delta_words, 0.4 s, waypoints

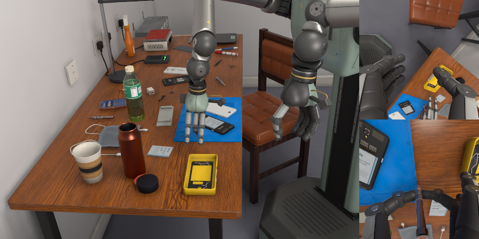R 2 708 1170, -8 100 1, -14 0 -99, 5, tips 0 -13 129, 23 81 144, 0 10 131, -23 81 144. L 245 554 861, -16 98 -8, -90 -18 -40, 52, tips 0 36 145, 23 -34 146, 0 -34 146, -23 -34 146. Base. Camera 770, -4 49 87, 100 8 0

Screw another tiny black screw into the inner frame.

R right 3 away 11 tipnear 8 ccw 22 tipleft 3 close 5t500522483i500501499m500467467r500501500 L right 0 close 1t500500500i500500500m500500500r500500500 B500500500
